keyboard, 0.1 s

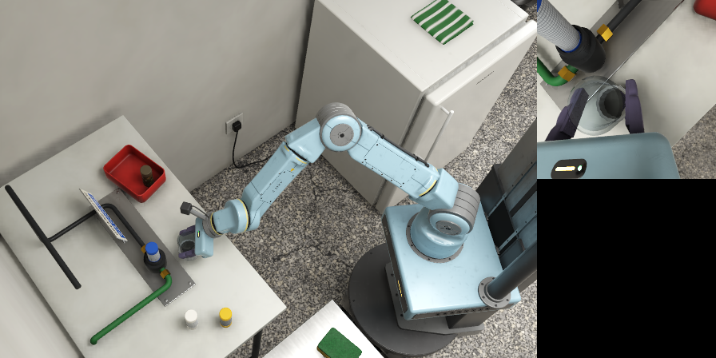R -147 1526 672, -79 62 -2, -3 -1 100, 53. Base. Camera 1583, 4 87 49, 100 -5 0

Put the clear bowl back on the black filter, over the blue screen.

> r21 x9
